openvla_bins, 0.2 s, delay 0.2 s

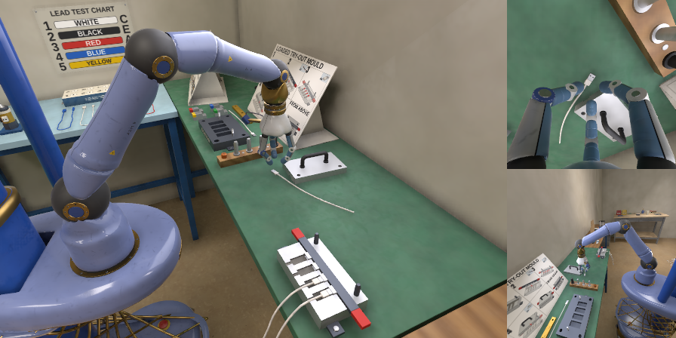R 67 -33 915, 6 84 55, 79 -37 49, 29, tips 0 -22 147, 19 11 147, -19 11 147. Base. Camera 532, -4 -83 -55

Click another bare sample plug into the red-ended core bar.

129 138 134 130 146 141 32 128 129 128 127 128 128 129 128 128 128 128 128
